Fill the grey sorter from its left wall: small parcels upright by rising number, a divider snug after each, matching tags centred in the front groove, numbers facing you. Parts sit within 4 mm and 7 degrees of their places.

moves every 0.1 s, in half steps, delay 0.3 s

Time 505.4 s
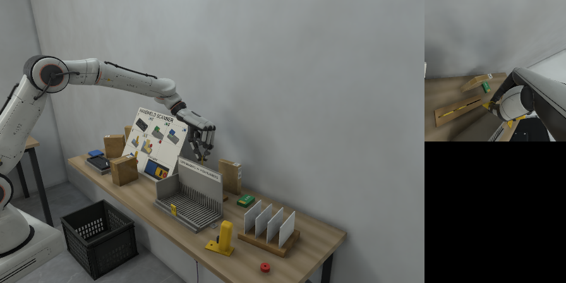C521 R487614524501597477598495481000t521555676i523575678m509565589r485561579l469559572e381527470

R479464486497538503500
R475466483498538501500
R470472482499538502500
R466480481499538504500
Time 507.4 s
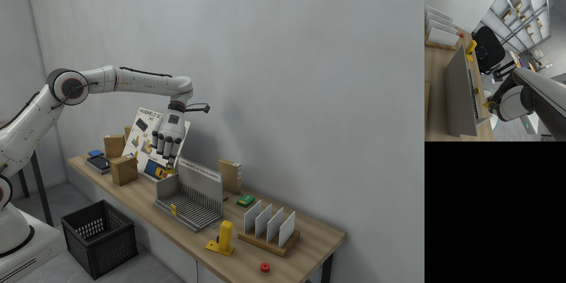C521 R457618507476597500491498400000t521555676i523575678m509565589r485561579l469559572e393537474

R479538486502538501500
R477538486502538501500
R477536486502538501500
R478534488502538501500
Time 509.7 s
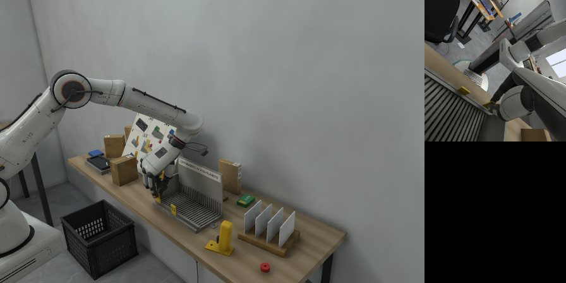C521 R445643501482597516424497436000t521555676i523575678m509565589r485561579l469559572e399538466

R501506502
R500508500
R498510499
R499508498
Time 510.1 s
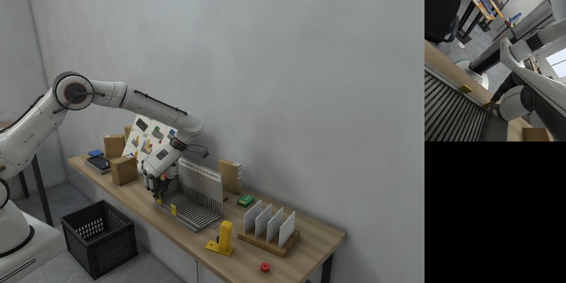C521 R446644501482597517424497436000t521556676i523575678m509565589r485561579l469559572e399538467

R499508498
R500506500
R498504499
hold
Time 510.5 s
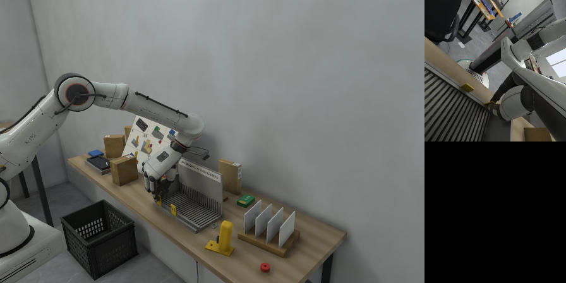C521 R446647501482597516424497436000t521556676i523575678m509565589r485561579l469559572e400540467

hold
R498498499
hold
hold
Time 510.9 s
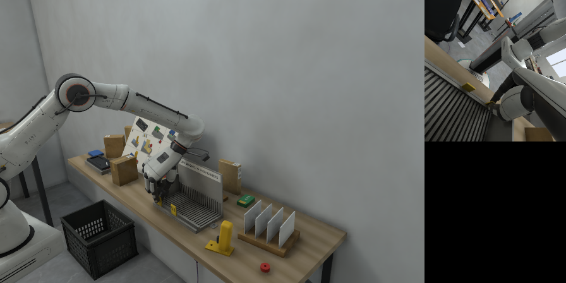C521 R446648502482597517424497436000t521556676i523575678m509565589r485561579l469559572e400540468

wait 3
Rt502507498i501493498
R499496498t500501500i500499500
Rt500499500i500501500
R498496499t500498500i500501500
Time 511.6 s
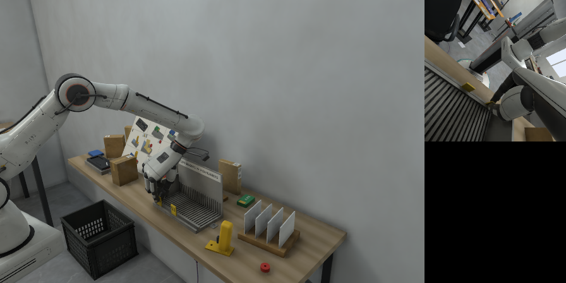C521 R446647502482597517424497436000t521556676i523575678m509565589r485561579l469559572e400540468

Ri500502499
Rt500498500i499503500
R499498498t500494500i499509500m500500503r500499502l500499502
Rt500495500i499507500m500498509r500497509l501497508
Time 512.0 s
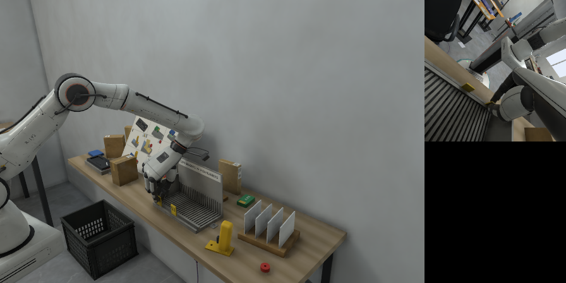C521 R446647502482597517424497436000t521553677i523577679m509564589r485561579l469559572e400539467

Rt500498500m500499506r500498506l501498505
Rm500498509r501496506l502497505
R498490499m500501505r501497505l501498504
R498478499m500500503l501498504
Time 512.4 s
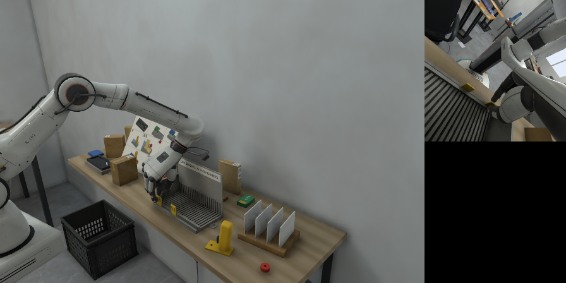C521 R446647502482597517424497436004t521548677i522584678m509563595r486559585l469557577e400539467

R502468501500494500500m500500503
R505468503500484500500m500500503r499501502l500500502
R511468507498474499500
R514468510498468499500m500500502r500501502l500501502
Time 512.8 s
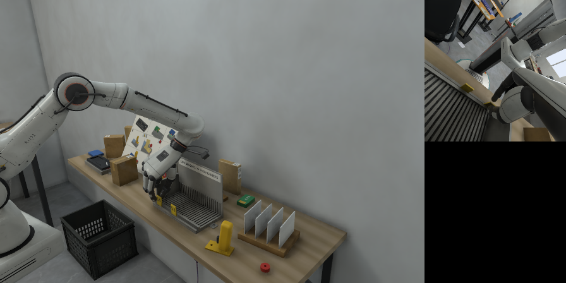C521 R446645502482597517424497435004t521549677i522585678m509563601r487555590l470555582e399539467

R515468512501464498500m500499502r500501502
R515470512501462498500
R513468512499462498500
R513468514498462499500
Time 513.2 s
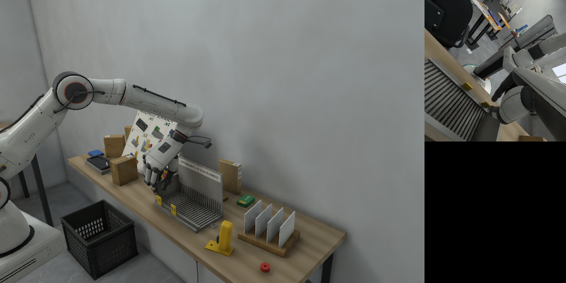C521 R449637503480597513439497421004t521549677i522585678m509563604r486557593l470555584e398539470

R514468516498462499500
R514470518499462498500
R512470518499462498500
R510468517499462498500
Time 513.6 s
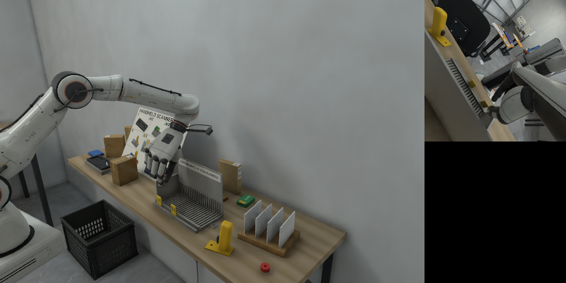C521 R452630506477597507464498407003t521549677i522585678m509562606r486557594l470555585e395539474

R510470517501464498500
R509468519501464498500
R509468521499462498500
R508470523499462498500
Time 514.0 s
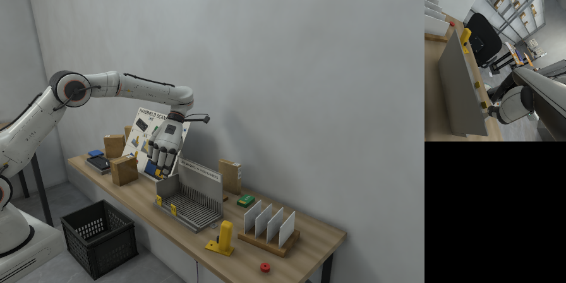C521 R455624510477597499492498400003t521549677i522585678m509562606r486557594l470555585e391538476

R508472523501464498500
R509472521501464498500
R506470524501462498500
R506472526501462496500
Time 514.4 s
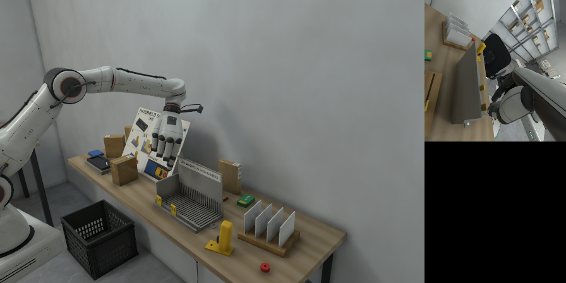C521 R458617514479597493520497402003t521549677i522585678m509562606r486557594l470555585e387535478

R507474527501464496500
R509478527501464498500
R511482528501462498500
R513486530502462499500
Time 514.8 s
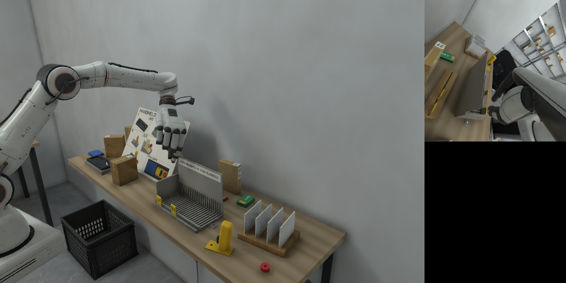C521 R460611520483598487547497412003t521549677i522585678m509562606r486557594l470555585e382532478

R513492530503464497500
R513500528501464496500
R513506528501462498500
R514512526502462499500
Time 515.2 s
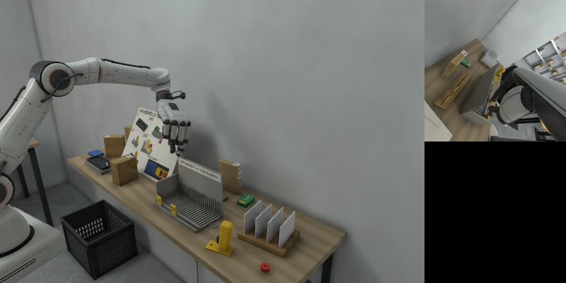C521 R463608526487598483570497429003t521549677i522585678m509562606r486557594l470555585e379530478

R515520522503464497500
R514524518503462497500
R512526516502462499500
R511528513502462499500
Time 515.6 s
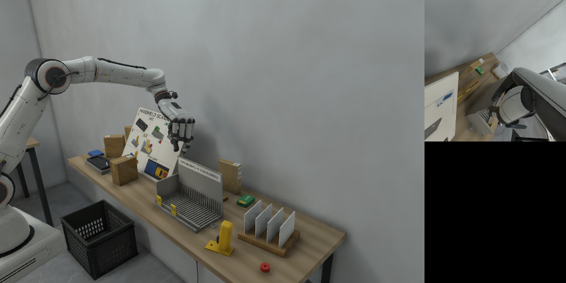C521 R466610532492598479585496448003t521549677i522585678m509562606r486557594l470555585e377529477

R511530513503462497500t500499500
R512530511503464497500
R512530509504464499500
R511534507504462499500
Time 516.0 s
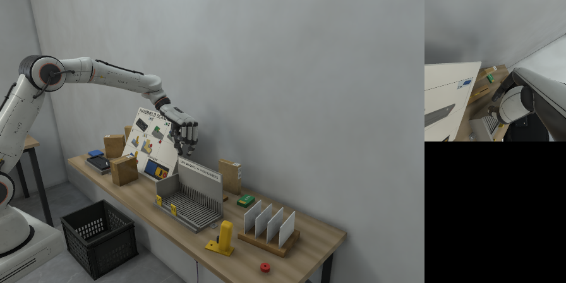C521 R469616536499597478597496475003t521549677i522585678m509562606r486557594l470555585e375526474

R511532505503462497500
R509532504502464499500
R509534504502464499500
R511534505502464499500
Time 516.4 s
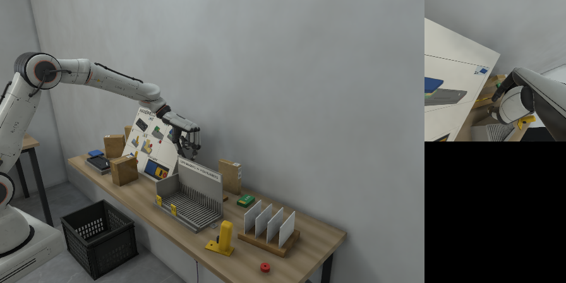C521 R472623539505598479600495503004t521548677i522585678m509562606r486557594l470555585e374524471

R510532503504464499500
R510530501504462499500
R508528500502464499500
R508528500502468499500
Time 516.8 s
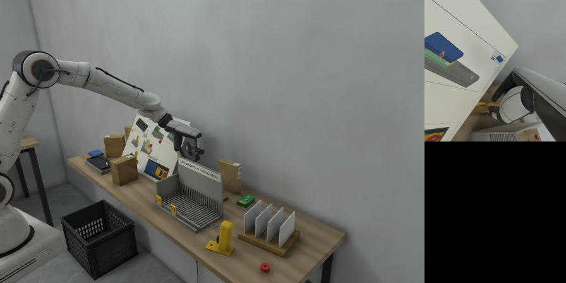C521 R475630541512597481595494531004t521548677i522585678m509562606r486557594l470555585e375523469

R506526500502476499500
R505518497502484501500
R502510499502490501500
hold
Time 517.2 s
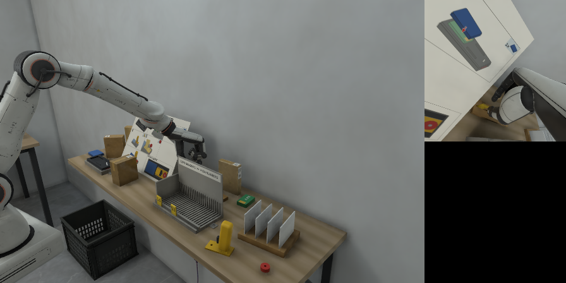C521 R478637542518597485582494557004t521548677i522585678m509562606r486557594l470555585e378523466

hold
hold
hold
hold
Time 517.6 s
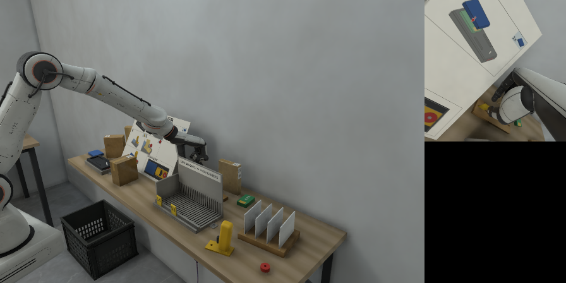C521 R478639543519597487578493562004t521548677i522585678m509562606r486557594l470555585e379523466

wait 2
R499506496502500501500
R502514494
R502524494
R501528498
R499526498
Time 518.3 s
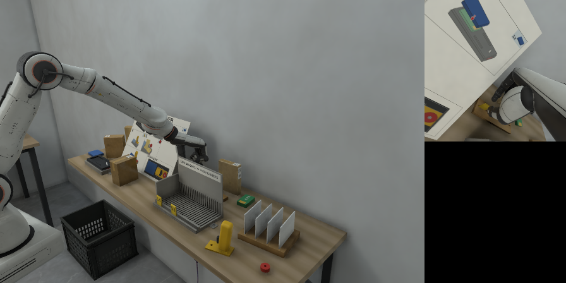C521 R478641542518598488578493562004t521548677i522585678m509562606r486557594l470555585e380524466

R499518498
R499508498
R498502499
hold
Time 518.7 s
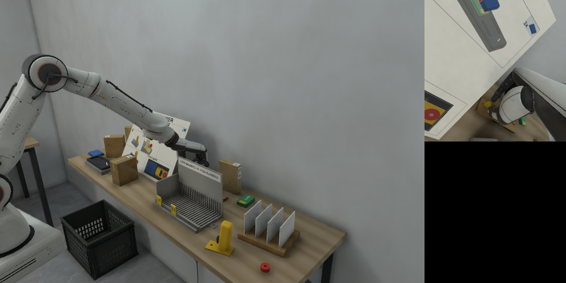C521 R479646542518598488578493562004t521548677i522585678m509562606r486557594l470555585e381525467

Rt500503500i500497500
Rt500505500i500495500
Rt500505500i500495500
Rt500505500i501494500
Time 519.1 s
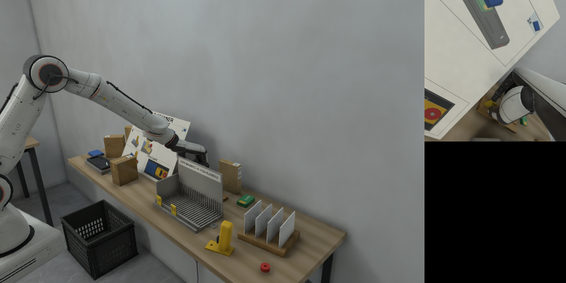C521 R479647542518598488578493562004t521548677i522584678m509562606r486557594l470555585e382526468

Rt500504500i501494500
Rt500504500i501494500
Rt500501499i500498499
Rt501506498i501494497m500500498r500500498l501500499
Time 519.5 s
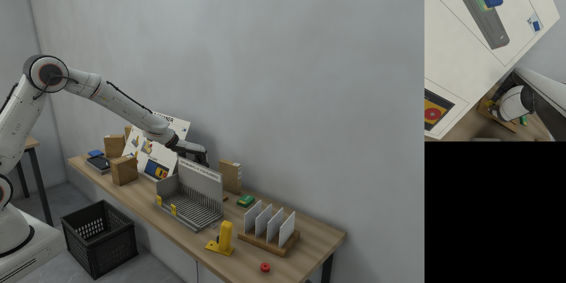C521 R479647542518598488578493562000t521554677i523578679m509562606r486557594l470555585e382526468

Rt502510496i502489495m500499495r500500496l501501496
Rt502516495i502491496r500500496
Rm500500495r500500496l501501496
Rt501514496i502486495m500500495r500500496l501501497
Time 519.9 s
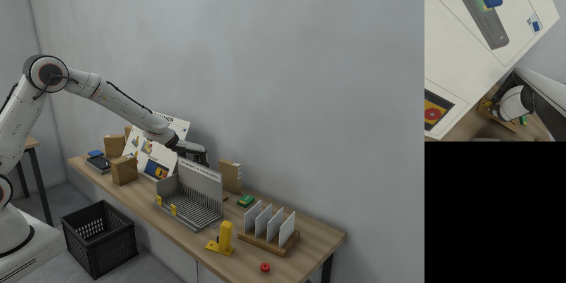C521 R479647542518598488578493562000t521553677i524573678m509562604r486557593l470555584e382526468

R499496498t501512497r500500496l501501497
R499484498i502484495m500500496r500501496l500501497
R499472498500502500500m500500496r500501496l500500497
R496466499499512502500m500500496r500501496l500501497
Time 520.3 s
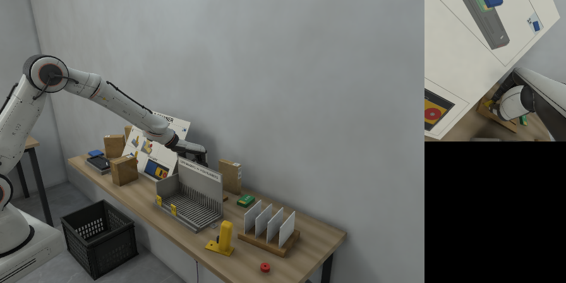C521 R479647542518598488578493562000t521557676i523576679m509561597r486557587l470557578e382526468

R492466498499524502500t502513496m500500496r500501496l500501497
R488462497500532500500
R486462496500536500500m500502498r499502498l500501498
R485462496498538501500
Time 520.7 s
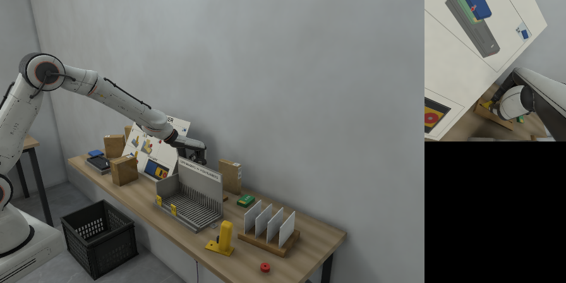C521 R478641541516598487584494554000t521556677i523576679m509561592r486558582l470558574e379524467

R485460496498538501500
R485460494498538501500m500501499r500502499
R485460494498538501500
R485460494498538501500
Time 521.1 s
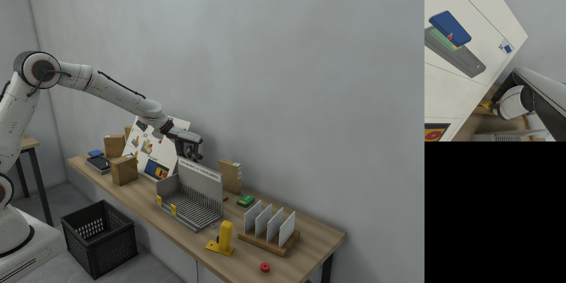C521 R475634541512598484594494533000t521556677i523576679m509563590r486560580l469559573e376523468

R483462495498538501500
R483462494496538501500
R481464493496538501500
R479466492498538501500
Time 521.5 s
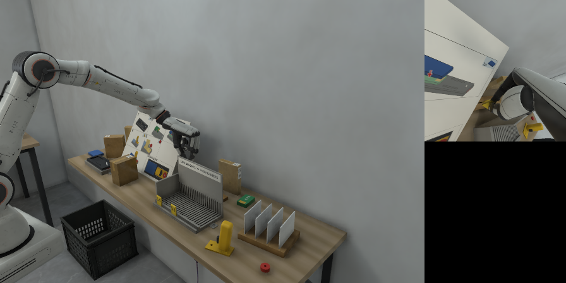C521 R471624539505598481600495501000t521556677i523576679m509564589r486561580l469559572e374524471

R479466492498538501500
R477468492498538501500
R473470491498538501500
R470474488499538504500
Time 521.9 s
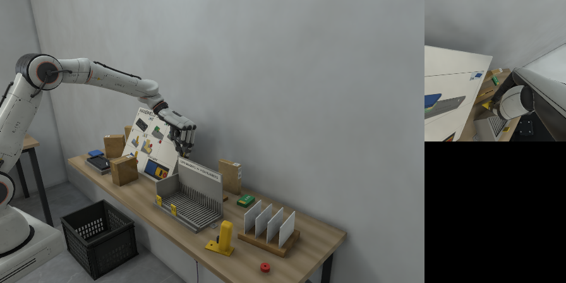C521 R467618538500598480597495477000t521556677i523576679m509564589r486561580l469559572e374525474

R469480486499538504500
R470486482497538503500
R469492477498538501500
R472498472498538501500
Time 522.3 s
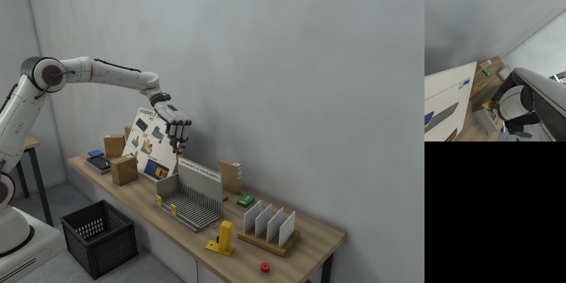C521 R460612536493598482585496447000t521556677i523576679m509564589r486561580l469559572e375528478

R478502465499538504500
R483508462499538504500
R488512460499538502500
R492514459498538501500
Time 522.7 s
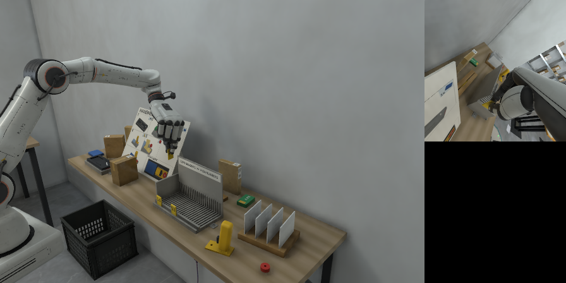C521 R455611531488598484569496428000t521556677i523576679m509564589r486561580l469559572e376529479

R495516457499538504500
R497518458499538504500
R497518458499540502500
R498518460499538502500
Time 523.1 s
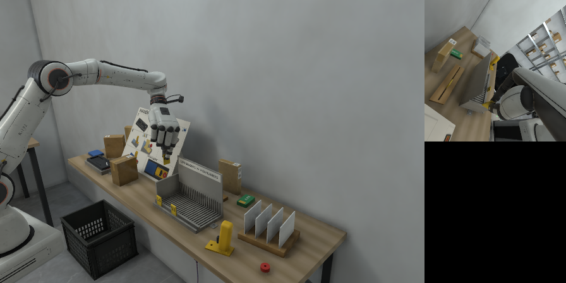C521 R452614523483598489543498410000t521556677i523576679m509564589r486561580l469559572e380531478

R500518459499538502500
R502520459499538502500
R502520461499538502500
R500520461499536502500
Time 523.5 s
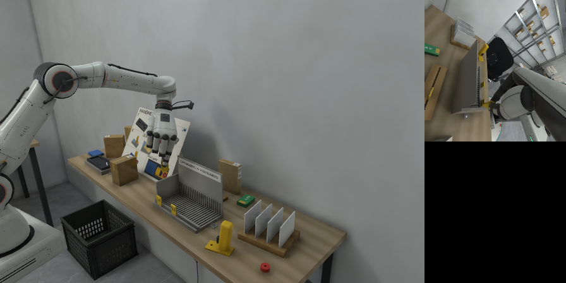C521 R452617516480598495519499402000t521556677i523576679m509564589r486561580l469559572e383532477

R500520461499536502500
R499522465500536500500
R499524465500538500500
R499526465499538502500t503513496
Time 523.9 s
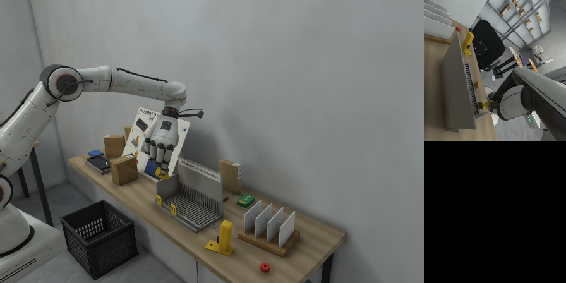C521 R452622508479598501491499400000t521556677i523576679m509564589r486561580l469559572e388534474

R498528467499538502500
R497530470500538500500
R497528472502536501500
R496530474502536501500
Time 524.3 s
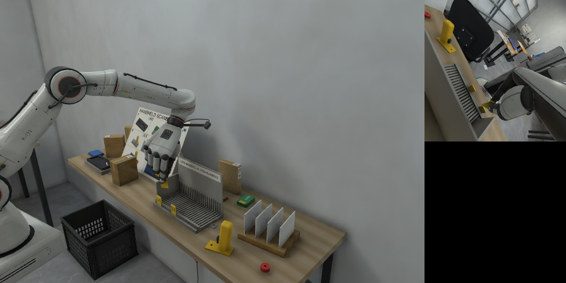C521 R452629500480598507459498409000t521556677i523576679m509564589r486561580l469559572e394535470

R497530479500536500500
R496530484500534500500
R495526488502528499500
R494520490502520499500
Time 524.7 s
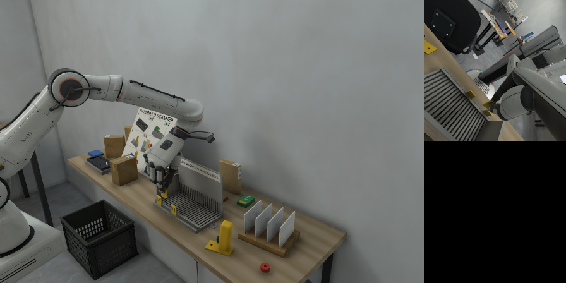C521 R452636495483598513435499424000t521556677i523576679m509564589r486561580l469559572e398536466

R498512493500514500500
R497506495500506500500
hold
hold
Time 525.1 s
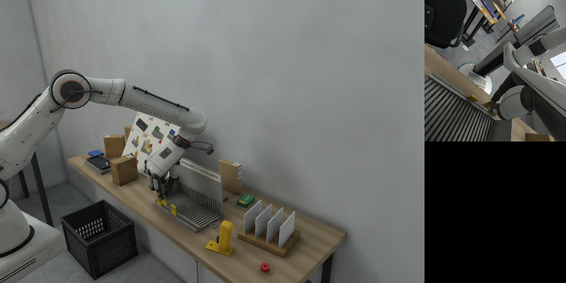C521 R452641494485598516424499435000t521556677i523576679m509564589r486561580l469559572e400537463

hold
hold
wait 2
R500500500
R504504501498502501500
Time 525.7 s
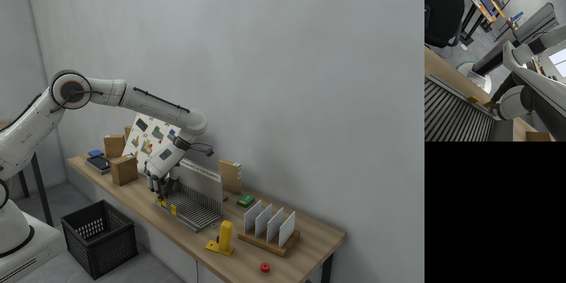C521 R452641493486598516423499436000t521556677i523576679m509564589r486561580l469559572e400537463

R506506502497502503500
R502508501
R500508500
R502506501
R503506503
